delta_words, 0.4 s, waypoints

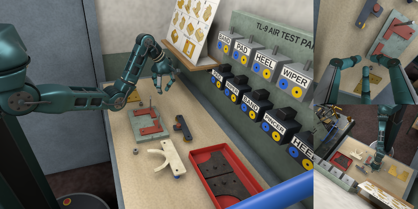R 30 498 842, 2 100 -1, -97 2 -24, 27, tips 0 -21 152, 19 11 152, -19 11 152. Base. Camera 655, 1 57 82, 100 -1 0

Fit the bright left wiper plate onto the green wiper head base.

R left 89 down 1 away 116 ccw 8 tipleft 1 open 1t500500499i500500499m500500500 B500500500
